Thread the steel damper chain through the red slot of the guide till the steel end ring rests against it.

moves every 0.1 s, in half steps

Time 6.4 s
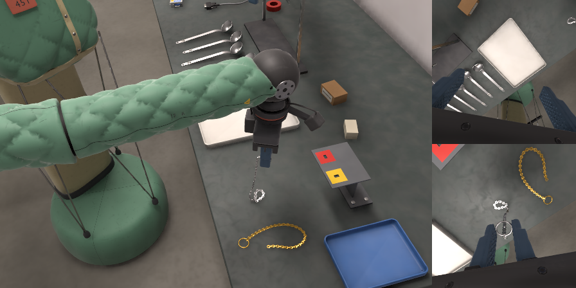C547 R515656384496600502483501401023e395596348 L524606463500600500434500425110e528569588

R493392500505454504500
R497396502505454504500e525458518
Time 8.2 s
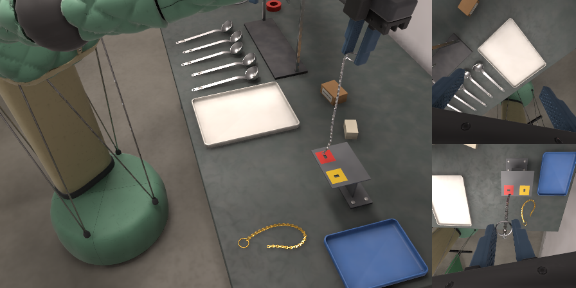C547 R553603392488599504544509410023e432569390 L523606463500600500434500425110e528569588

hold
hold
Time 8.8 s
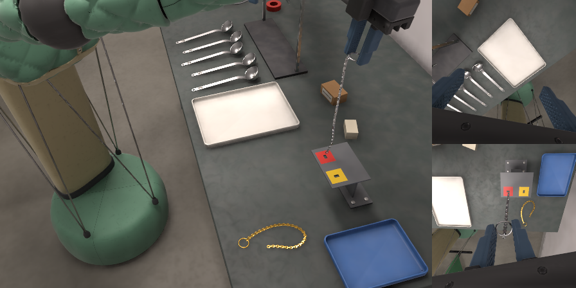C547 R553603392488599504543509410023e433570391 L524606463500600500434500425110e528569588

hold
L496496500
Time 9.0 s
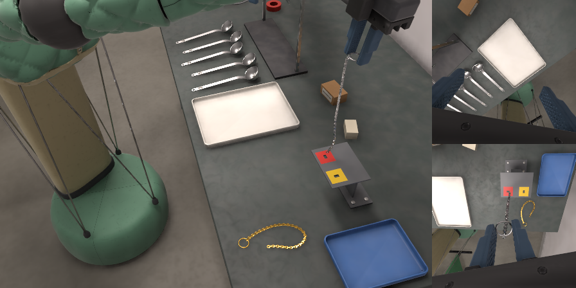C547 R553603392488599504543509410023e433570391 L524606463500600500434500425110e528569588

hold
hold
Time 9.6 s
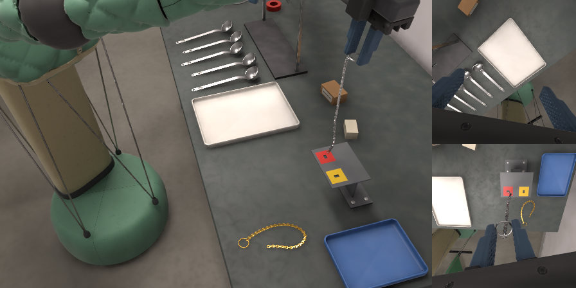C547 R553603392488599504543509410023e433570391 L523606463500600500434500425110e528569588

hold
hold
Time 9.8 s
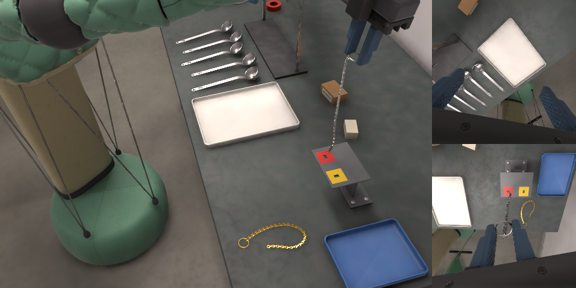C547 R553603392488599504543509410023e433570391 L523606463500600500434500425110e528569588

R494500501
R492504502
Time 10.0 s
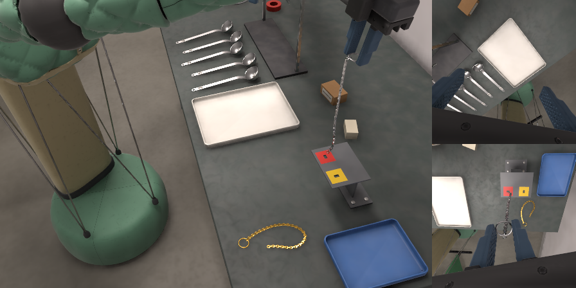C547 R553604392489599504543509410023e433570391 L523606463500600500434500425110e528569588

R492506502
R494504501
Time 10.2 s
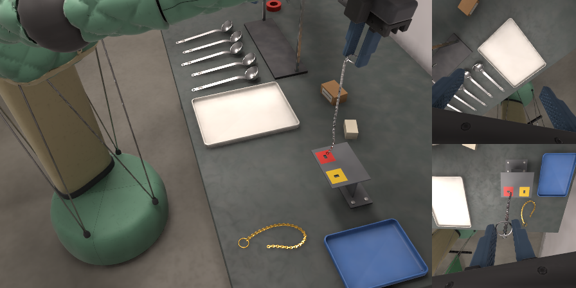C547 R553605392489599504544509410023e432570390 L523606463500600500434500425110e528569588

R494504501e522506533
R492504502
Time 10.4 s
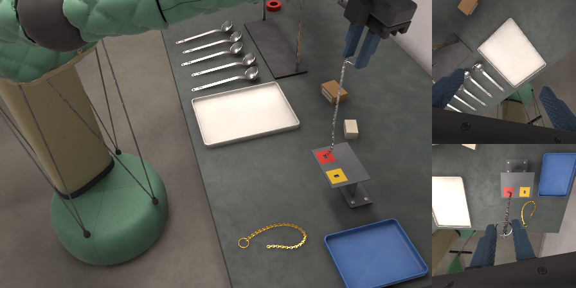C547 R553606392488599504544509410023e432570390 L524606463500600500434500425110e528569588

R492504502
R494506501
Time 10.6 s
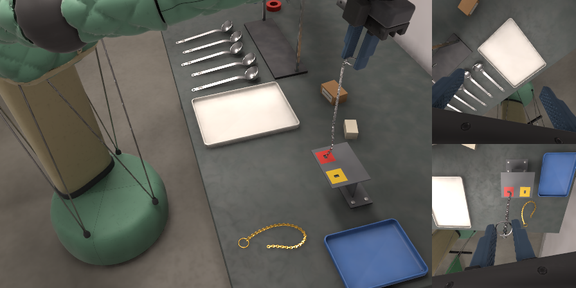C547 R553606393489599504543509410023e432570389 L523606463500600500434500425110e528569588

R494506501
R494508501
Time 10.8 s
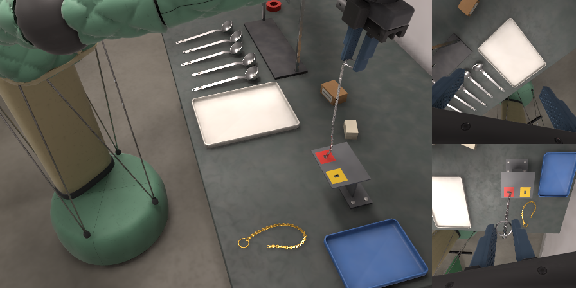C547 R553607393489599504543509410023e432570389 L523606463500600500434500425110e528569588

R494508501
R494506501
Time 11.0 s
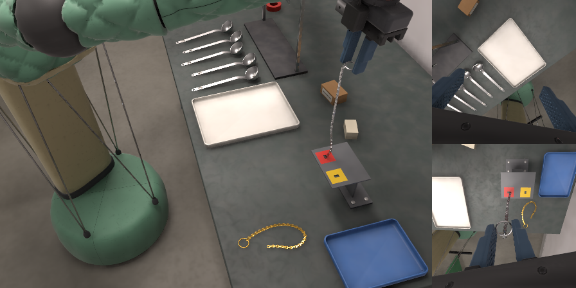C547 R552609393488599504543509410023e432571388 L524606463500600500434500425110e528569588

R491504505
R489504509
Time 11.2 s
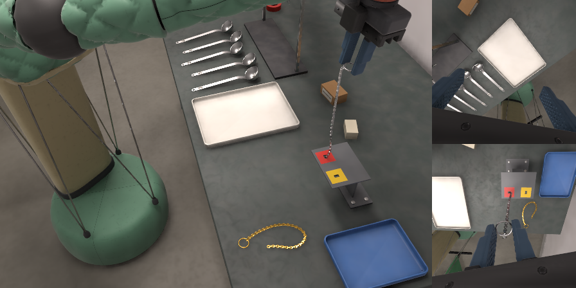C547 R552609393489599504543509410023e431572388 L524606463500600500434500425110e528569588

R489504509
R491502505
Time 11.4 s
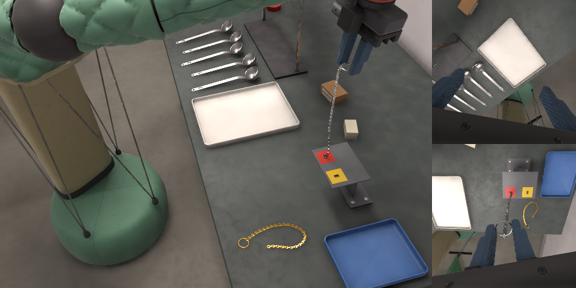C547 R551610394489599504544509410023e431572387 L523606463500600500434500425110e528569588

R493502500
R498504497
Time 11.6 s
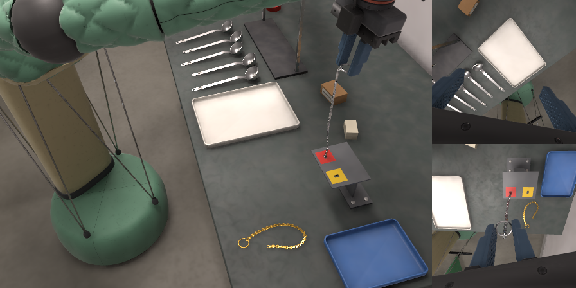C547 R551611394489599504543509410023e430572386 L523606463500600500434500425110e528569588

R501506495
R501508495
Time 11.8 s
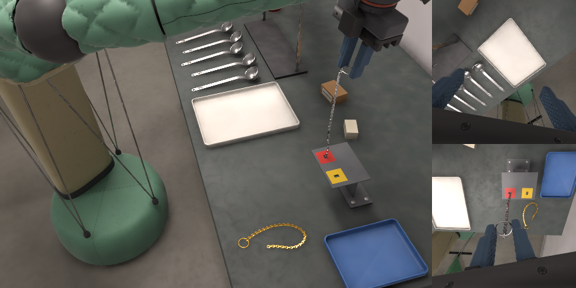C547 R552612393488599504543509410023e431573387 L524606463500600500434500425110e528569588

R498510497
R495512499
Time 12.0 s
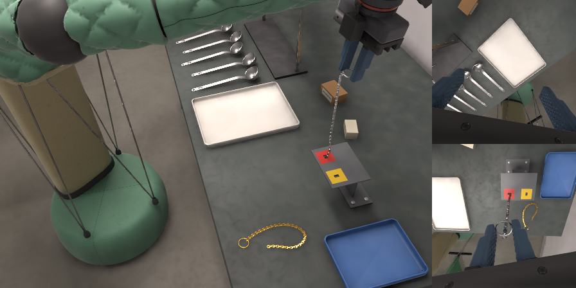C547 R552613393488599504543509410023e431574387 L524606463500600500434500425110e528569588

hold
hold
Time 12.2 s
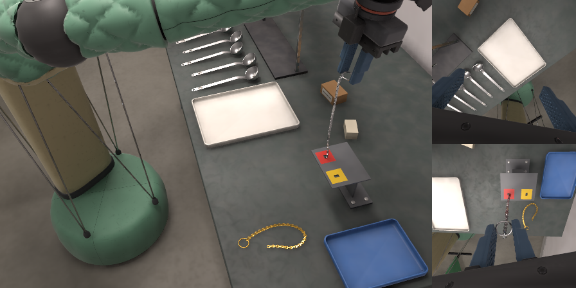C547 R552614393489599504544509410023e431575386 L523606463500600500434500425110e528569588

R496498500
hold
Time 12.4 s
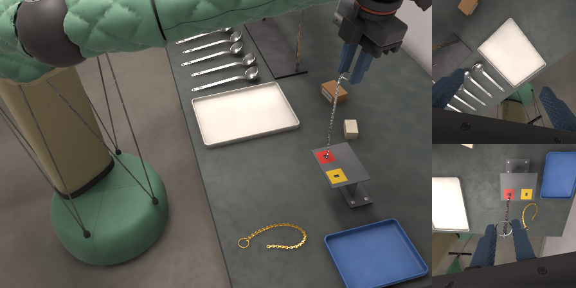C547 R552614393489599504544509410023e431575387 L523606463500600500434500425110e528569588

hold
hold
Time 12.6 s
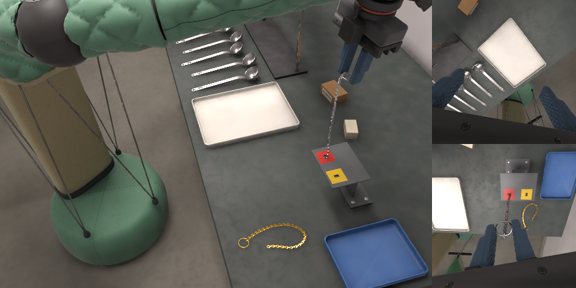C547 R552614393488599504543509410023e431575387 L524606463500600500434500425110e528569588

hold
hold
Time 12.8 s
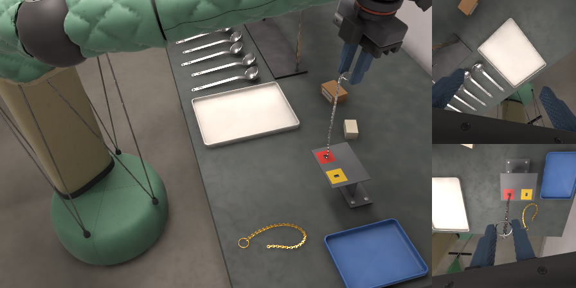C547 R552614393489599504543509410023e431575387 L524606463500600500434500425110e528569588

hold
R494508501
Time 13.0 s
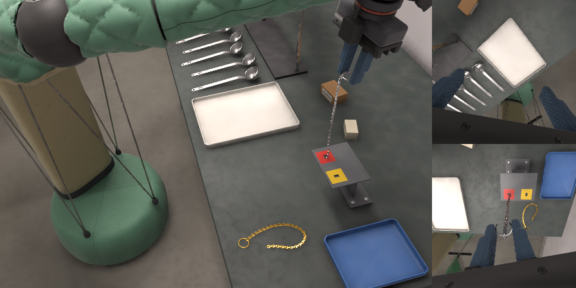C547 R552614393489599504543509410023e431575387 L523606463500600500434500425110e528569588

R494522501499500498500
R496536500
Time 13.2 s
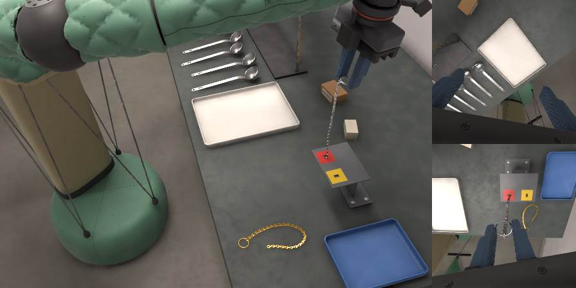C547 R552617393489599504544508410023e431576386 L523606463500600500434500425110e528569588

R497546499500500496500
R496560500499500494500e509538504
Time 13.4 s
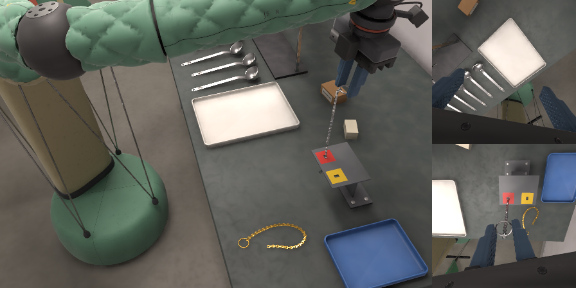C547 R552624393491599503544507410023e430579384 L524606463500600500434500425110e528569588

R495572499499500494500e509538504
R495576499499500494500e509548504
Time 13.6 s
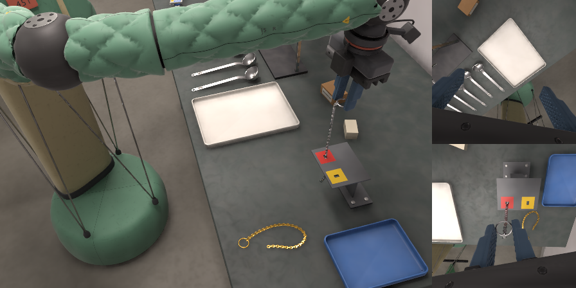C547 R552632393493600503544506410023e429582382 L523606463500600500434500425110e528569588

R495576499499500494500e509556504
R496574500499500494500e511552507 L497496499
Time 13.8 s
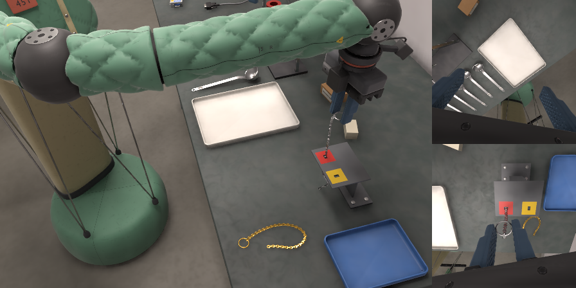C547 R552641393495600502544504410023e428587379 L523606463500600500434500425110e528569588

R496576500499500494500e513550511
R496576500499500494500
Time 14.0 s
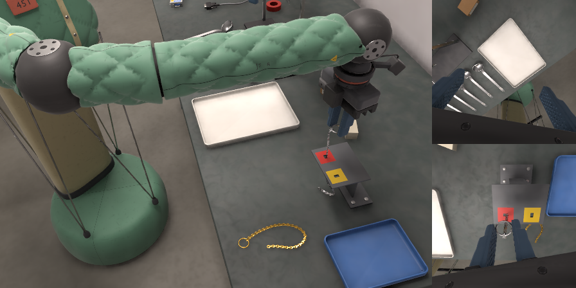C547 R552648393496600502544503410023e427591378 L524606463500600500434500425110e528570588

R496572498499500494500
R495562499 Le504494491
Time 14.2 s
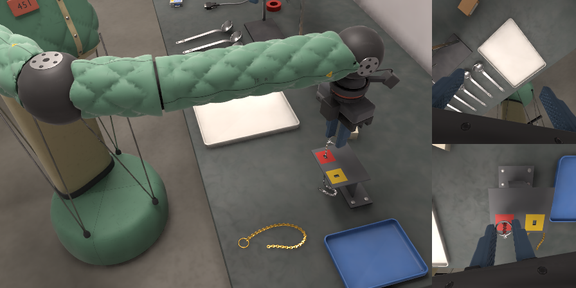C547 R552656392498600501544502410023e426596376 L524606463500600500434500425110e528570588

R496552500498500497500
R497536502
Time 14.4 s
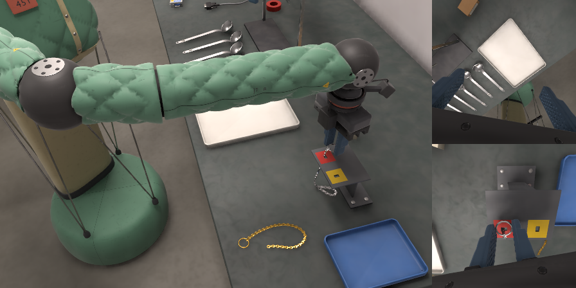C547 R552663392499600500544501410023e425598376 L523606463500600500434500425110e528569588

R496530500
R497516499
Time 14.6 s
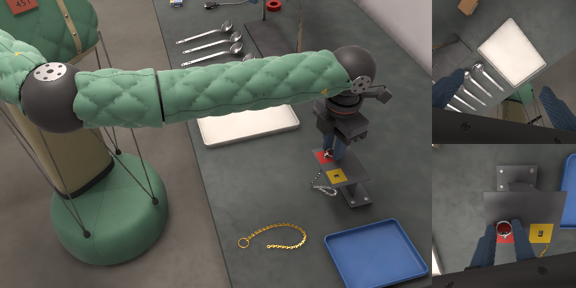C547 R552666392500600500544500410023e425600376 L524606463500600500434500425110e528569588

R496510500
R496502500
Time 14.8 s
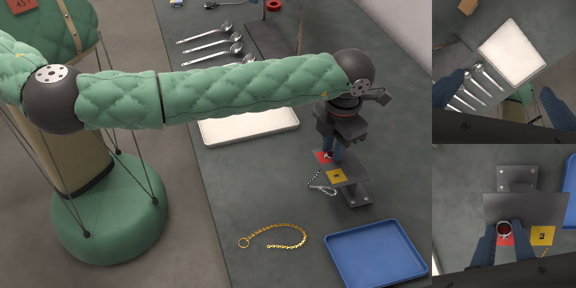C547 R552667392500600500544500410023e425601376 L524606463500600500434500425110e528569588

hold
hold
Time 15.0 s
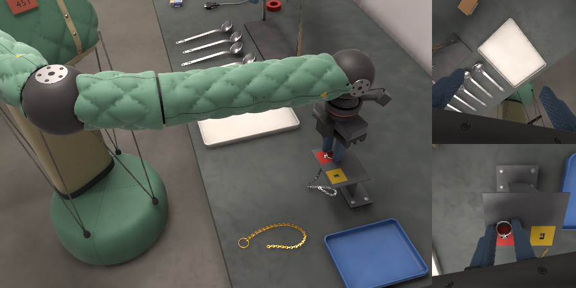C547 R552667392500600500544500410023e425601376 L524606463500600500434500425110e528569588

hold
hold
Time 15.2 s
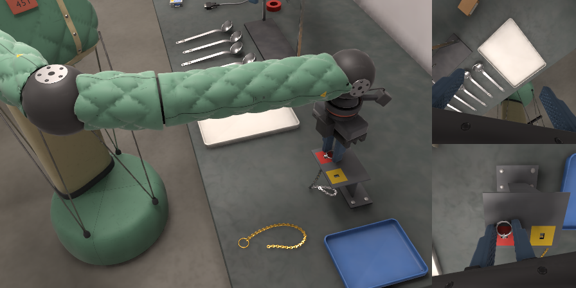C547 R552667392500600500544500410023e425601376 L524606463500600500434500425110e528569588

hold
hold
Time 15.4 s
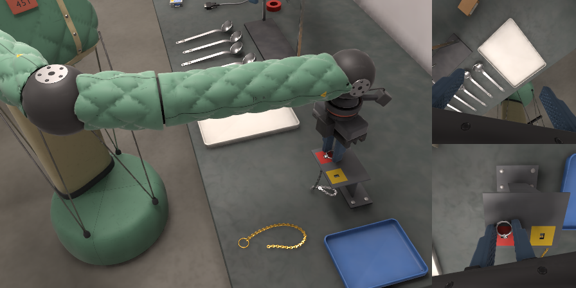C547 R552667392500600500544500410023e425601376 L524606463500600500434500425110e528569588

hold
R496496500499500498522
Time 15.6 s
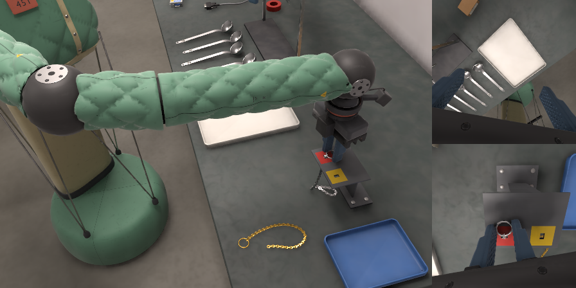C547 R552667392500600500544500410023e425601376 L524606463500600500434500425110e528569588

hold
hold
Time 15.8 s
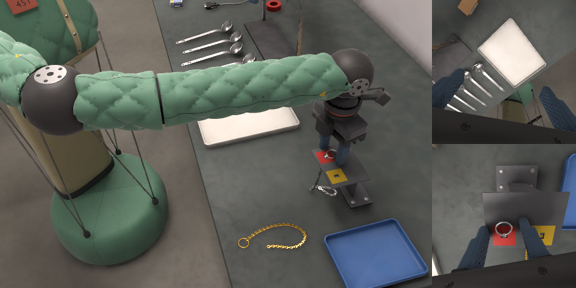C547 R552667392500600500544500410045e425601376 L524606463500600500434500425110e528569588

hold
R498490501500500500524
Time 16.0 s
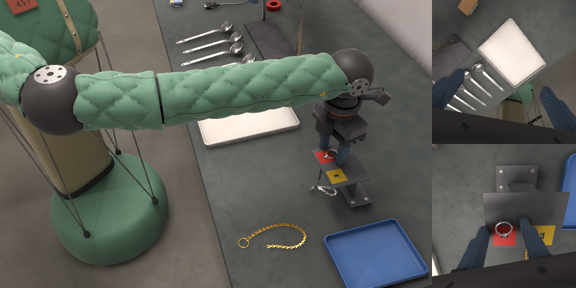C547 R552667392500600500544500410045e425601376 L524606463500600500434500425110e528569588

R496478500
R492458502
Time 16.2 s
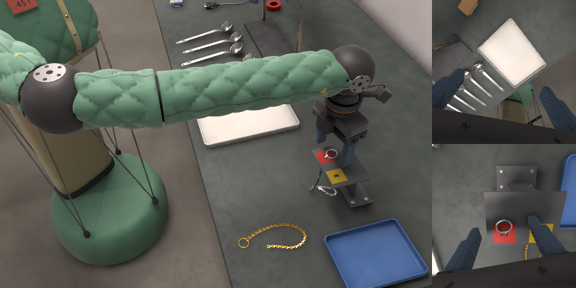C547 R552664392500600500544500410069e425600376 L524606463500600500434500425110e528569588

R483438503
R472420508e498466497 Le504506491
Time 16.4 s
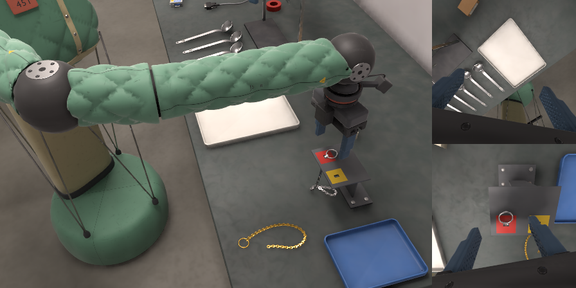C547 R550657393500600500544500410069e424598374 L524606463500600500434500425110e528569588

R458408509e487456487
R452412513
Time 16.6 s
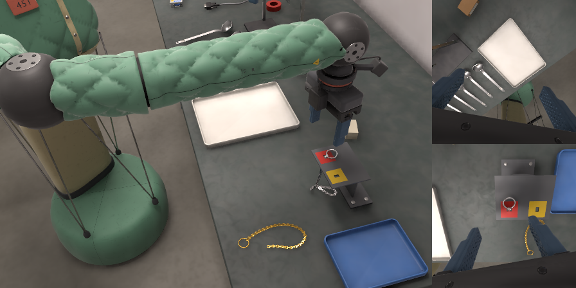C547 R546648394501600499544499410069e421592371 L523606463500600500434500425110e528569588

R452426513
R464448510
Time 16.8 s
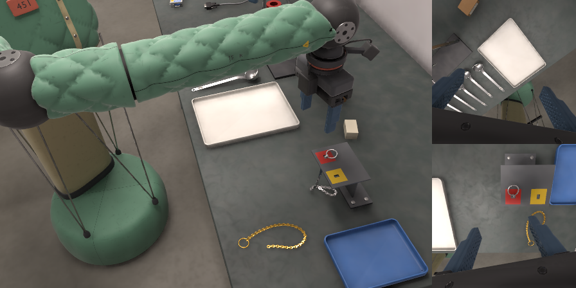C547 R541641395501600499544499410069e417588367 L523606463500600500434500425110e528570588

R483478506
hold
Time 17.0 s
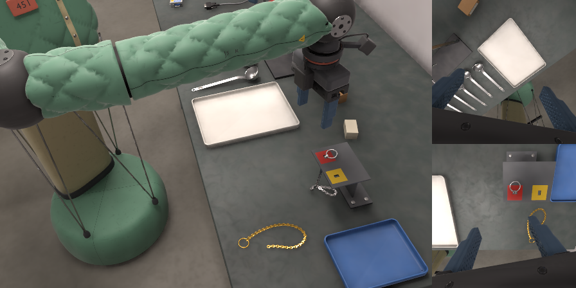C547 R540639396500600500544499410069e416587366 L523606463500600500434500425110e528570588

hold
hold
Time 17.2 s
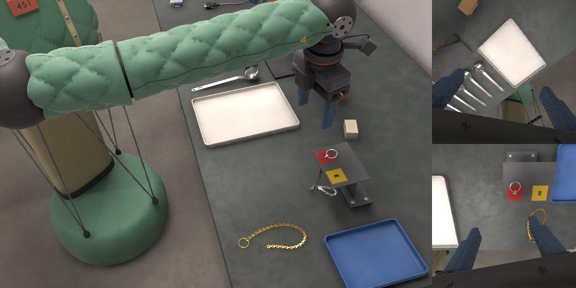C547 R540640396500600500544500410069e416587366 L524606463500600500434500425110e528570588

hold
hold
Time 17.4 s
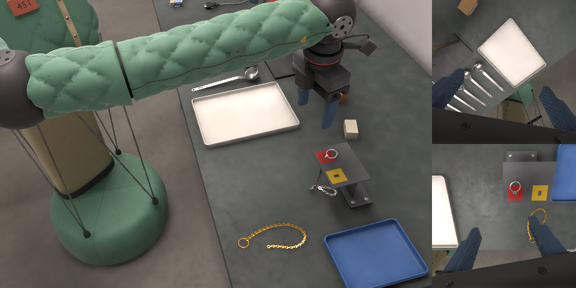C547 R540640396500600500544500410069e416587366 L524606463500600500434500425110e528570588

hold
hold
R497498499
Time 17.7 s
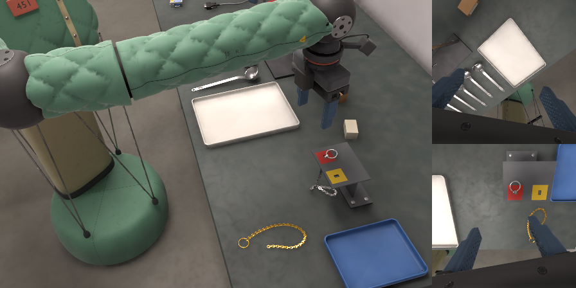C547 R540640396500600500544500410069e416587366 L523606463500600500434500425110e528570588

hold
hold
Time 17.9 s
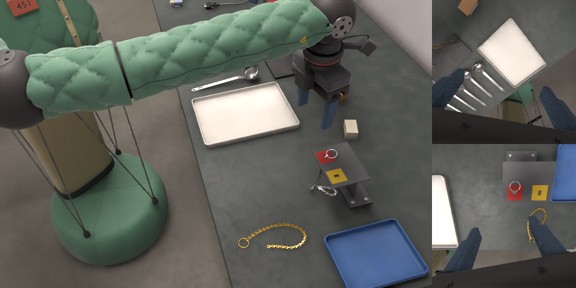C547 R540640396500600500544500410069e416587366 L524606463500600500434500425110e528570588

R496496500
hold
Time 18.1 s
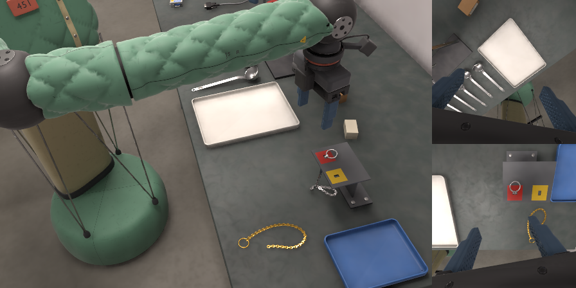C547 R540640396500600500544500410069e416587366 L524606463500600500434500425110e528570588

hold
hold
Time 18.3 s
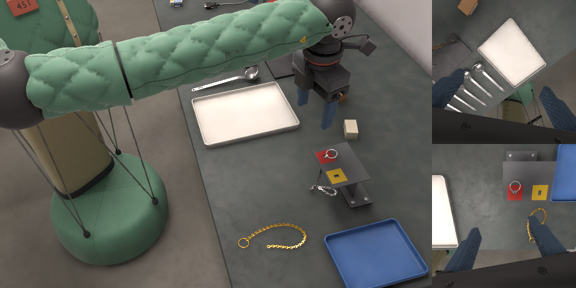C547 R540640396500600500544500410069e416587366 L524606463500600500434500425110e528570588

done
